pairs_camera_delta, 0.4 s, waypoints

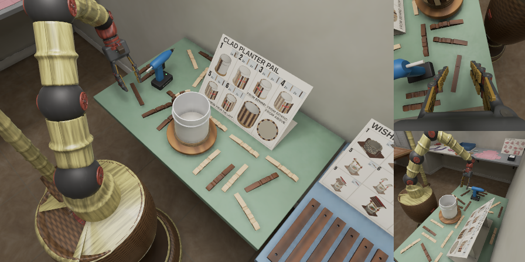R -286 -211 1223, 27 78 57, -78 53 -34, 61. Base. Camera 1001, 0 -55 -83

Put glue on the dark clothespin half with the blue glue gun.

position x=+33 y=-93 z=+32 rotation rx=-19.5 ry=+10.4 rz=-18.1 grip=+20 | base forward=+0 left=+0 turn_left=+0.0
